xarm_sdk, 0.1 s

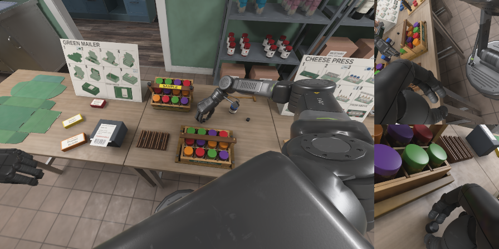R 416 -323 835, 0 4 -100, 7 100 4, 23, tips 15 28 124, 24 66 126, 7 66 125, -10 40 66, -22 39 59. L 334 320 1047, 0 0 -100, 33 94 0, 10, tips 15 -34 125, 24 -60 125, 6 -59 125, -10 -40 66, -21 -39 59. Base. Head -27 56. Camera 55 -32 1460, 50 -25 -83, -45 -89 0
right.set_servo_cartesian([416.2, -322.5, 835.5, 177.9, -0.2, 176.2])
right.set_gripper_position(201)
right.move_thumb(15.0, 28.1, 124.3)
right.move_index(23.6, 65.8, 125.7)
right.move_middle(6.6, 66.0, 125.2)
right.move_ring(-10.2, 40.2, 66.0)
right.move_little(-21.5, 39.2, 59.2)
left.set_servo_cartesian([333.8, 319.6, 1047.4, -179.9, 0.1, 160.5])
left.set_gripper_position(92)
left.move_thumb(15.0, -33.8, 124.6)
left.move_index(24.0, -59.5, 125.0)
left.move_middle(6.1, -59.0, 125.3)
left.move_ring(-9.9, -40.4, 65.9)
left.move_little(-21.5, -39.2, 59.4)
base.move(0.0, 0.0, 0.0)
head.move(-27.0, 56.0)

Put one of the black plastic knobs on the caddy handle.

right.set_servo_cartesian([416.3, -322.6, 834.9, 177.9, -0.2, 176.3])
right.set_gripper_position(120)
right.move_thumb(15.1, 32.2, 124.3)
right.move_index(23.6, 59.8, 125.7)
right.move_middle(6.6, 61.0, 125.2)
right.move_ring(-10.3, 40.3, 65.9)
right.move_little(-21.3, 39.1, 58.6)
left.set_servo_cartesian([333.9, 319.3, 1047.5, -179.9, 0.1, 160.5])
left.set_gripper_position(91)
left.move_thumb(15.0, -34.7, 124.5)
left.move_index(24.0, -59.6, 125.0)
left.move_middle(6.1, -58.9, 125.3)
left.move_little(-21.3, -39.2, 59.3)
base.move(0.1, 0.0, 0.0)
